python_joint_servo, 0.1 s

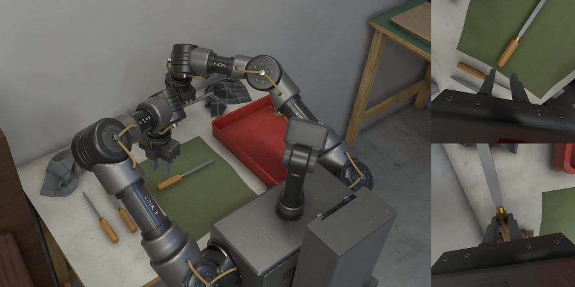R joints 124 -3 -131 54 -70 44 57, 673 -108 75, 17 0 -99, -99 2 -17, 20. L joints 139 14 -113 109 -65 41 -67, 452 106 96, 1 0 -100, -95 -33 0, 32. Torso joints 456. Base. Camera -457 659 1212, 56 -46 -69, -61 -79 3
right.servo_j([2.160, -0.058, -2.282, 0.935, -1.214, 0.764, 1.002])
right.gripper.move(0.020)
left.servo_j([2.419, 0.252, -1.967, 1.894, -1.141, 0.719, -1.172])
left.gripper.move(0.032)
torso.move(0.456)
base.move(0.000, 0.000, 0.000)

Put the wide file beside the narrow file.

right.servo_j([2.219, -0.077, -2.236, 0.987, -1.277, 0.809, 1.029])
right.gripper.move(0.000)
left.servo_j([2.451, 0.308, -1.983, 1.915, -1.172, 0.747, -1.060])
left.gripper.move(0.037)
torso.move(0.454)
